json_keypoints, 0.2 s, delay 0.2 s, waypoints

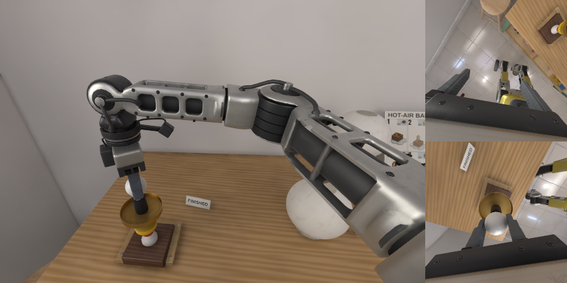R 488 -26 225, 0 1 -100, -100 -5 0, 44. L 284 259 358, 0 0 -100, 0 -100 0, 110. Base. Camera 122 -40 516, 79 -39 -48, -44 -90 0
{"right": {"points": [488.0, -26.4, 344.6, 519.7, -23.9, 224.6, 456.0, -27.1, 224.6]}, "left": {"points": [283.7, 259.5, 478.3, 283.8, 194.4, 358.4, 283.6, 324.4, 358.2]}, "base": [0.0, 0.0, 0.000]}

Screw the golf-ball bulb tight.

{"right": {"points": [488.3, -26.3, 345.1, 523.9, -34.6, 225.0, 452.2, -17.1, 225.2]}, "left": {"points": [283.6, 259.2, 478.5, 283.7, 194.0, 358.6, 283.5, 324.0, 358.4]}}
